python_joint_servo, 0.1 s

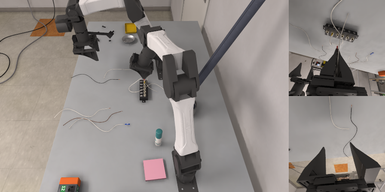R joints 0 28 72 83 89 0, 397 -296 114, -6 1 -100, 0 100 1, 75. L joints 77 28 73 65 109 72, 174 -125 102, 37 -14 -92, 7 99 -12, 2. Camera 236 588 796, -5 -65 -76, -100 8 0
right.servo_j([0.005, 0.487, 1.255, 1.456, 1.558, 0.001])
right.gripper.move(0.075)
left.servo_j([1.347, 0.492, 1.280, 1.140, 1.908, 1.261])
left.gripper.move(0.002)

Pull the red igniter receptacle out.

right.gripper.move(0.073)
left.servo_j([1.344, 0.492, 1.280, 1.148, 1.911, 1.250])
left.gripper.move(0.000)
